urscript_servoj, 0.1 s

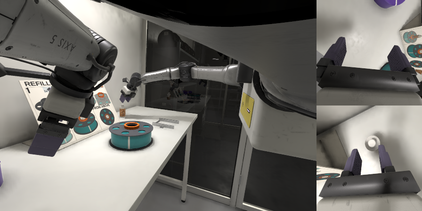R joints 96 35 -111 59 -100 49 45, 771 -354 133, 57 -10 -81, -21 -98 -3, 40. L joints 106 70 -104 133 -117 79 118, 466 321 190, 53 11 -84, 68 -65 34, 94. Torso joints 467. Base. Camera 160 498 304, 38 -90 -19, -92 -39 4
servoj([1.6714, 0.6101, -1.9342, 1.0224, -1.7469, 0.8526, 0.7823]) # right
rq_move(147) # right
servoj([1.8481, 1.2143, -1.8157, 2.3143, -2.0470, 1.3785, 2.0513]) # left
rq_move(0) # left
set_torso([0.467])
set_base([0.000, 0.000, 0.0000])

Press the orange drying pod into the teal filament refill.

servoj([1.6464, 0.5945, -1.9240, 0.9541, -1.7323, 0.8235, 0.6955]) # right
servoj([1.8480, 1.2144, -1.8157, 2.3139, -2.0466, 1.3777, 2.0509]) # left
